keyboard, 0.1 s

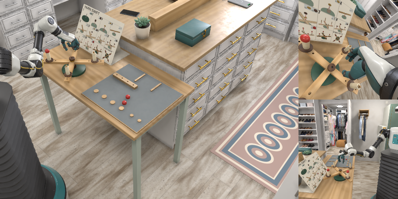R -475 1095 1625, 0 100 0, 98 0 21, 39, tips 15 20 124, 24 74 125, 6 74 125, -10 41 66, -22 39 60. Base. Camera 2088, 1 69 73, 100 -2 0

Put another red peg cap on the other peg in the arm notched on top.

> x1 B 13 9 -3.4
